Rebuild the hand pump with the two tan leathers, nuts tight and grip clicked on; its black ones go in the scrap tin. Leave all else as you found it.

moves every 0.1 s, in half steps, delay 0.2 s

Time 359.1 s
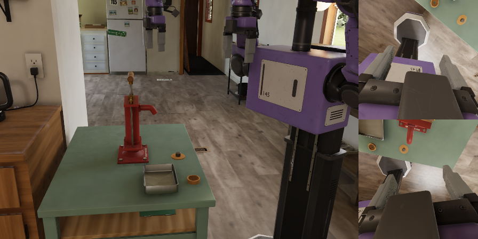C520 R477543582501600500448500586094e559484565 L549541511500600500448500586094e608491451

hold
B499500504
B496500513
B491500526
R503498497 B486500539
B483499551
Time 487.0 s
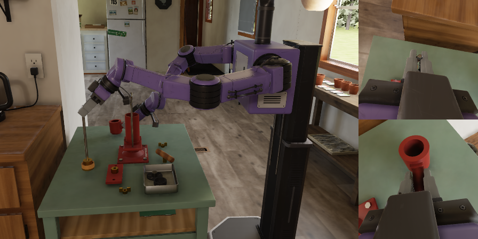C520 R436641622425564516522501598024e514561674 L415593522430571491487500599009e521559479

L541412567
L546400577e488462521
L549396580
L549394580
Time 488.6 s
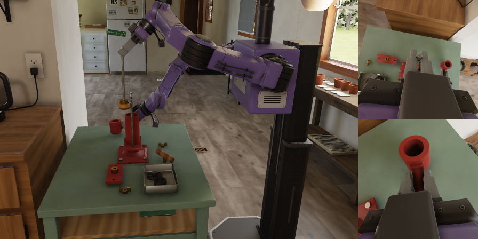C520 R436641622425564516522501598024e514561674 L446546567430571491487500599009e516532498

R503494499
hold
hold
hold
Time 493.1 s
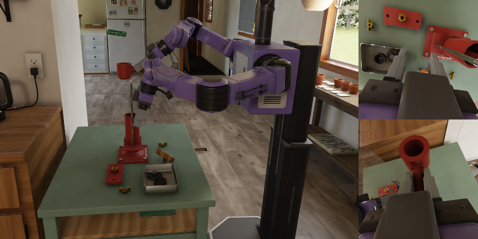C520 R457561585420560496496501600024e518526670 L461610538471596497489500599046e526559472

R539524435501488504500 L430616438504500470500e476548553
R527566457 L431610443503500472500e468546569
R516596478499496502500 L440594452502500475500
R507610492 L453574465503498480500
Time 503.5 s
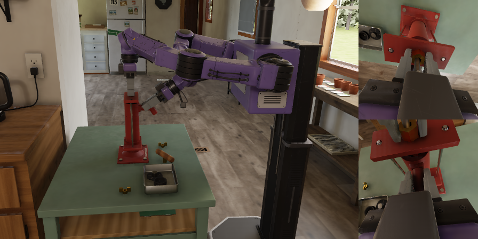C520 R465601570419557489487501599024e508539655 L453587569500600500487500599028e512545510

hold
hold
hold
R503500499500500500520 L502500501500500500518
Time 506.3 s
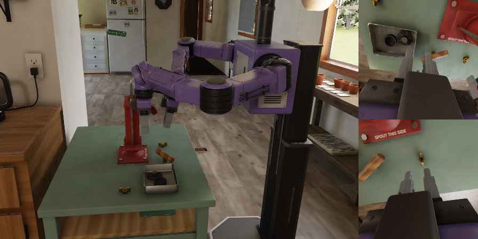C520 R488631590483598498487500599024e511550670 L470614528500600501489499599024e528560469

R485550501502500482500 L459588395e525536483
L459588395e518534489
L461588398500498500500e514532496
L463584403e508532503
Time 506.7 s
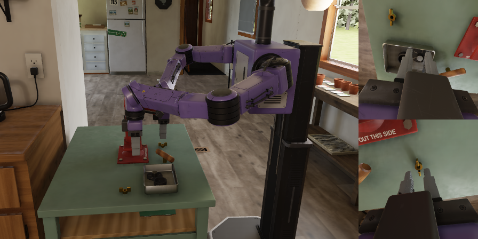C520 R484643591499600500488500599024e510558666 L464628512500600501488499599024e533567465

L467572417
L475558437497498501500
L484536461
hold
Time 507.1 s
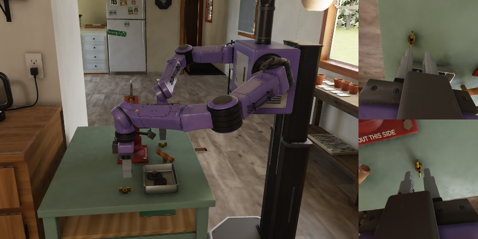C520 R484644591500600500488500599024e509559665 L458641496501600501488499599024e535572465

hold
hold
hold
hold
hold
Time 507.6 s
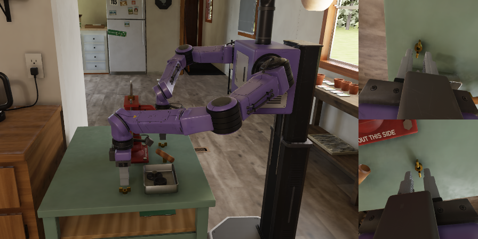C520 R484644591500600500488500599024e509559665 L457644493500600500487500599024e534573466

R497502501
L497500501
hold
hold
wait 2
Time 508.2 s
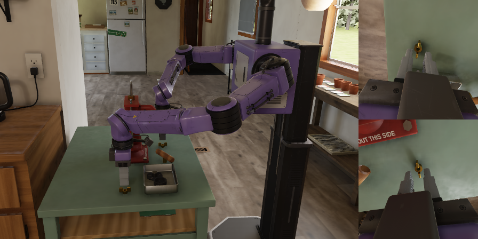C520 R484644591500600500488500599024e509559665 L456644493500600500487500599024e534573466

R502514501 L501512498
R504528501 L501526498
R504538501500502500500 L501536498
R502538501 L500536500
R500526500 L500526500
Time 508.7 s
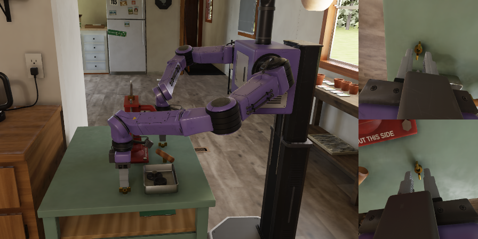C520 R484646591500600500488500599024e509560665 L456647493500600500487500599024e534573467

R500514500500500500500
hold
hold
hold
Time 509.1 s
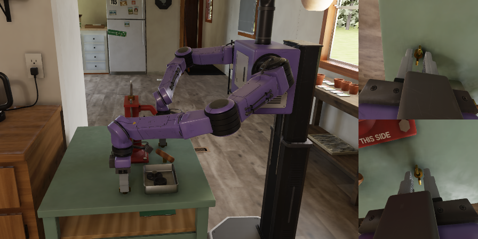C520 R484651591500600500489500599024e509562664 L456651493500600500487500599024e534575468

R500500500500500500476 L500500500502500501476
hold
hold
hold
hold
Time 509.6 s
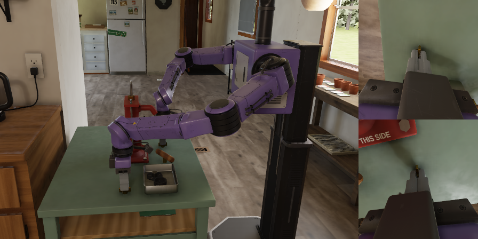C520 R484651591500600500488500599004e509562664 L456651493500600500487500599004e534575468

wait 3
R500492500 L502492501
R500478500 L499478502e503498497
R500464500e502488507 L500464500
R500456500 L500456500
R502460501 L500460500
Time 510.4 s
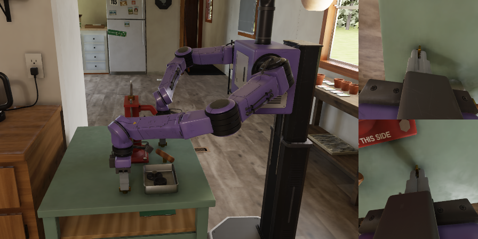C520 R484650591500600500488500599004e509562664 L456650493500600500487500599004e534575467

hold
R502488501
L500496500
hold
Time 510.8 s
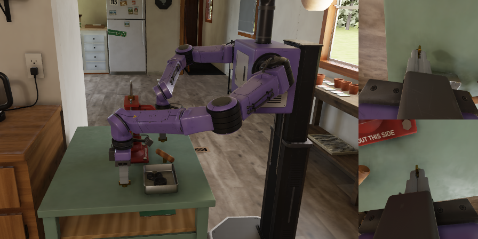C520 R484644591500600500488500599004e510559665 L456644493500600500487500599004e534573466

hold
R494476511
R490450522
R481418532e512460534
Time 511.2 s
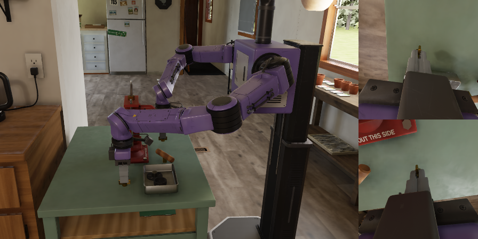C520 R484643591500600500488500599004e510559665 L456643493500600500487500599004e534572466

R479394531e516448533
R473378525e514444526
R470368513e511436512
R466362501e506436500
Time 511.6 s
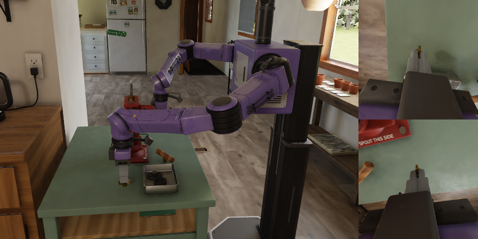C520 R481630596499600500489500599004e511553670 L456643493500600500487500599004e535573466

R464362494e503434486
R462364487e501440479
R458366481
R453368476500498500500
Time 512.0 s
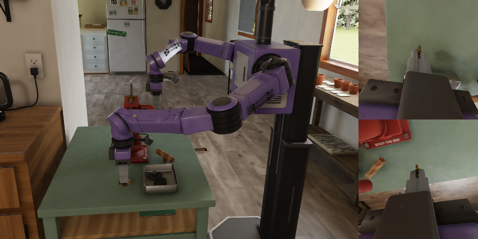C520 R476609596500600500489500599004e513543671 L456643493500600500487500599004e535573466

R445374471e493444445
R433384462e487456428
R421400454e483468412
R417432453e480484404
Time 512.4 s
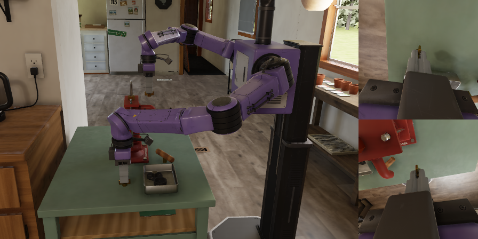C520 R468588592500600500488500599004e512533665 L456643493500600500487500599004e535573466

R421466454499498502500e480502409
R436504464
R456530474
R475534487
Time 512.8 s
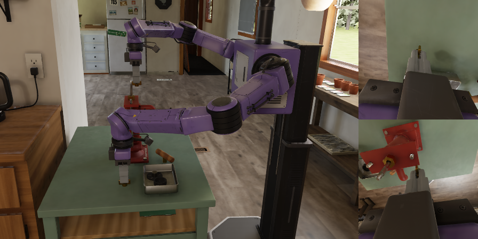C520 R455577585501600500487500599004e509530650 L456643493500600500487500599004e535573466

hold
hold
hold
hold
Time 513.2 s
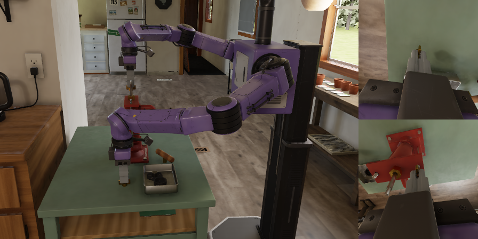C520 R451582582500600500487500599004e508533644 L456643493500600500487500599004e535573466

hold
R502502501
R502506501
R502512501
R502514501
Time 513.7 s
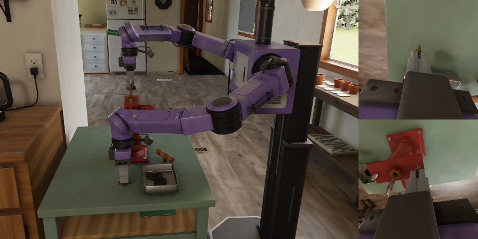C520 R451582582500600500487500599004e508533644 L456643493500600500487500599004e535573466

R500514500
R500514500
R500516500
R502516501
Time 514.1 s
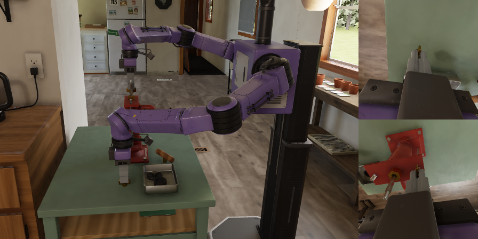C520 R451584582500600500487500599004e507533645 L456643493500600500487500599004e535573466

R502516501
R500514500
hold
hold
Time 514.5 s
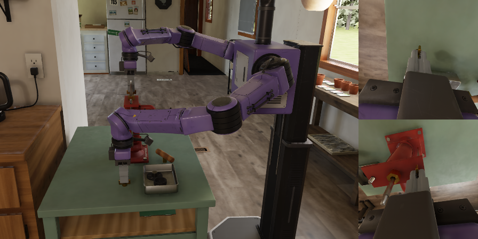C520 R451587582499600500487500599004e507534645 L456643493500600500487500599004e535573466

hold
hold
R500500500
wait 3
R500500500500500500536
hold
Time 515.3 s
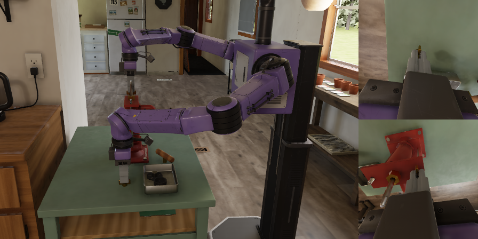C520 R451587582500600500487500599004e507535645 L456643493500600500487500599004e535573466

hold
hold
R493500502
R469500511
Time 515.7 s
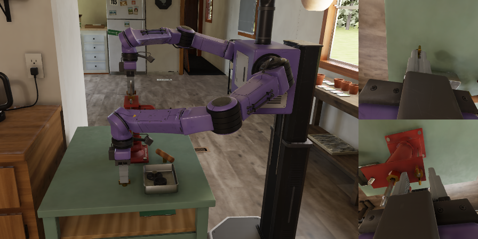C520 R451587582500600500487500599040e507535645 L456643493500600500487500599004e535573466

R447502524
R448502541
R471502554
R512500557e507498561
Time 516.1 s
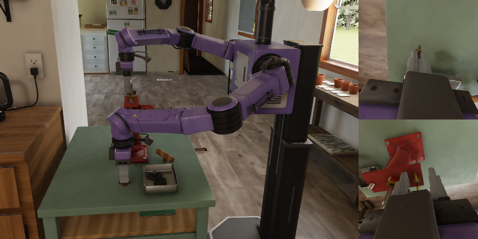C520 R446587584500600500487500599040e507535643 L456643493500600500487500599004e535573466

R550498553e513490585
R578498533e518486584
R587498504
R571500471
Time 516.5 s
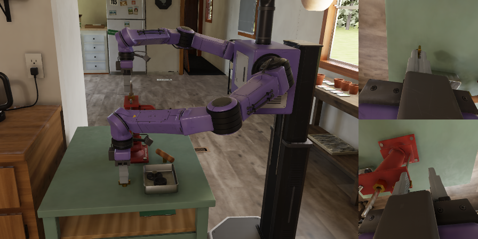C520 R448588592499600500487500599041e507536649 L456643493500600501487499599004e535573466

R536500449
R490500442
R452502448e480516421
R426502470e481524420
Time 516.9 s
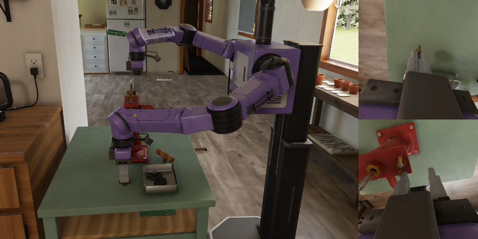C520 R457587589499600500487500599040e509533656 L456643493500600500487500599004e534573466

R417502497e482528428
R432500527e491520470
R464502551
R511500561
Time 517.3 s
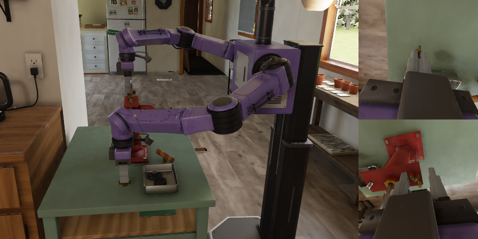C520 R447588584500600500487500599040e507536644 L456643493500600500487500599004e535573466

R549500555
R578500531
R586500502e517484561
R571500471
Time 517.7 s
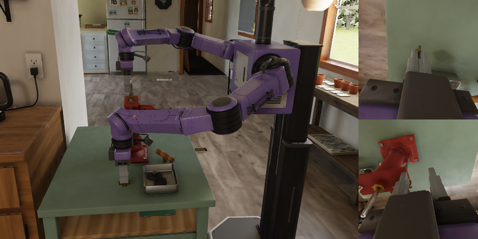C520 R448588592499600500487500599041e507536649 L456643493500600500487500599004e535573466

R538500450
R490500442
R452502448
R426500470e481524420
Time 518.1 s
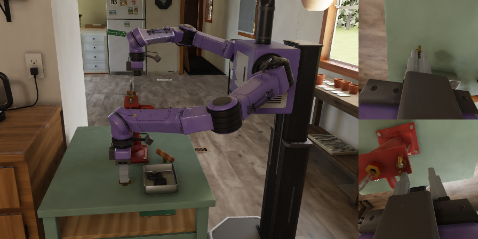C520 R457588589499600500487500599040e509533656 L456643493500600500487500599004e534573466

R417500497
R432502527
R464502551
R509500560
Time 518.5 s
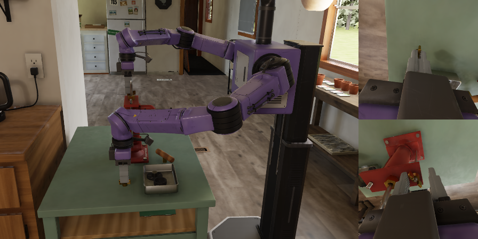C520 R447588584500600500487500599040e507536644 L456643493500600500487500599004e535573466

R549500555e515488585
R578500531e520484585
R586500502e517484561
R571500471e508486520
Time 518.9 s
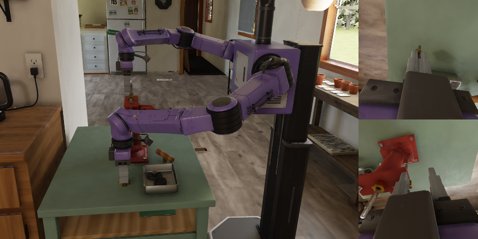C520 R448588592499600500487500599041e507536649 L456643493500600500487499599004e535573466

R538498450e496492480
R490500442e486502442
R452502448e480514421
R426502470e482520418
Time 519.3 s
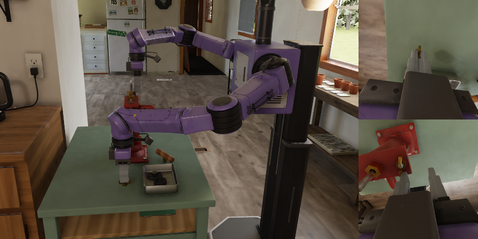C520 R457588589499600500487500599040e509533656 L456643493500600500487500599004e534573466

R419500496e485524432
R440502526
R470502545
R492500542
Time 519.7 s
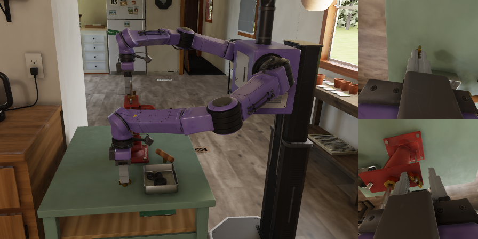C520 R447588584500600500487500599040e507536644 L456643493500600500487500599004e535573466

hold
hold
R501500504
hold
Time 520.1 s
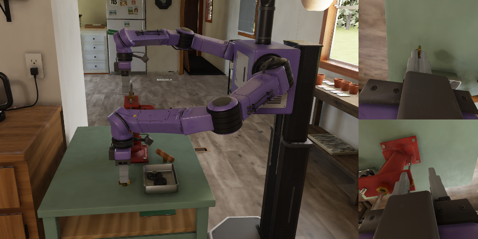C520 R445588589500600500487500599040e507537646 L456643493500600500487500599004e535573466

hold
R502474501 L501478515
R501448503500496500500 L501456534
R501434504500484500500 L500428557
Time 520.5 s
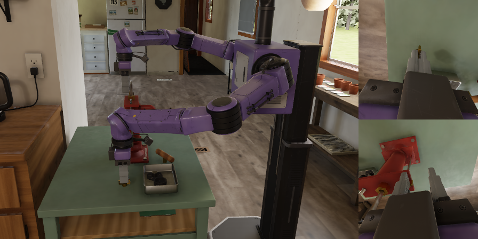C520 R444588590500600500487500599040e507536646 L456643493500600500487500599004e535573466

R499440508500470500500 L501408572e480466510
R499460510500460500500e501496498 L500396582e473464518
R498478512500454500500e499506504 L498392586e471462524
R499492515500452500500e497512509 L499390589e468458531
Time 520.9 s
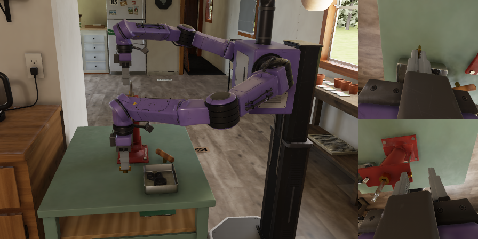C520 R445579590500600500477500597040e508533645 L456632502499600500487500599004e533569466

R499498515500450500500e497514509 L499388589e466454537
R500502513500450500500 L499388589e464450538
R500506513500450500500 L499388589498500499500e464444543
R499508515500450500500 L499388589e462442548
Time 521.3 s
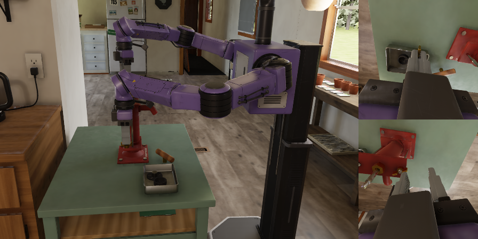C520 R444577592500600500452500588040e508534647 L456615515500600500487500599004e528563470

R499508515500450500486 L499390589e467440552
R499508515500450500500 L499388589e467438559
R500508513500450500500 L501390591e472436562
R500508513502450501500 L500394593e474434571
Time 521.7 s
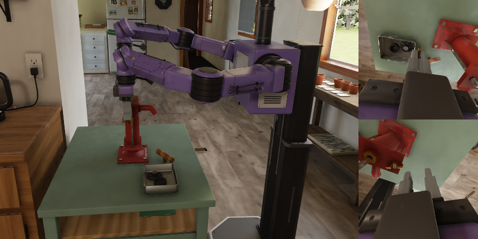C520 R444579595500600500430500571026e507536649 L455597529500600500487500599004e522554478

R500510513502450501500 L499404595e476438578
R500510513500450500500 L498432592e478456577
R500510513500450500500 L501464585e481476568
R500512513500452500500 L501504566
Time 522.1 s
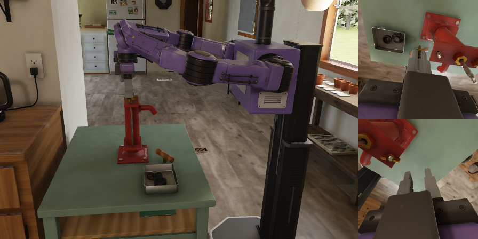C520 R444580597500600500413500550026e507539650 L455580544500600500487501599004e517543489

R500512513500452500500 L500528544
R500510513500450500500 L500532523
R500510513500450500500
R500510513500450500500e499522510
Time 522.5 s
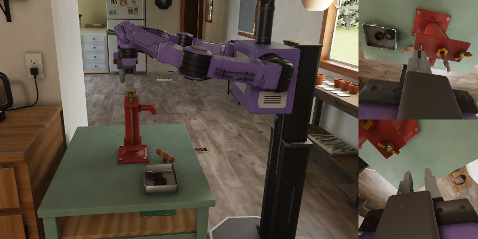C520 R444582599500600500403500524026e507542652 L455580555500600499487501599004e514541498

R500510513500450500500e496522505
R500512513500450500500e496524505
R497512514500450500500
R500510513500450500500
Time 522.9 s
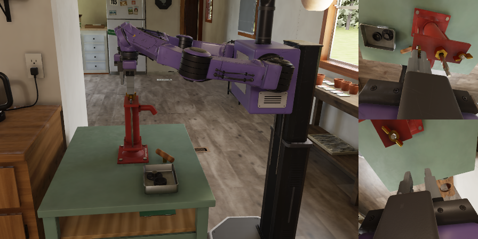C520 R444583601500600500400500496026e506545654 L455582555500600500487500599004e514542498

R500510513500450500500
R500510513500450500500
R500512513500450500500
R500510513500452500500e500524506
